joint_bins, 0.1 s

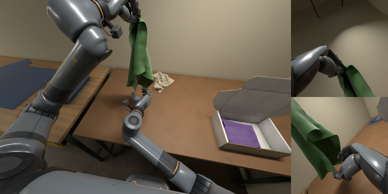R joints 12 -1 -58 94 -64 -71 155, 531 115 192, 81 53 -26, 55 -83 2, 45, tips 17 16 124, 26 77 125, 6 78 125, -15 78 121. L joints 40 49 -14 134 24 -61 44, 580 116 534, 75 -31 -58, -54 21 -81, 0, tips 16 -38 124, 24 -51 125, 6 -51 125, -13 -47 121. Torso joints 713. Base. Head 9 49. Camera 127 13 625, 65 10 -75, 15 -99 0

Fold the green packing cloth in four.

128 128 128 128 128 128 128 119 128 128 128 128 128 128 128 128 128 128 128 128 128 128 129 128 128 128 128 0 128 128 128 128 128 128 128 128 128 128 128 128 128 128 128 128 128 128
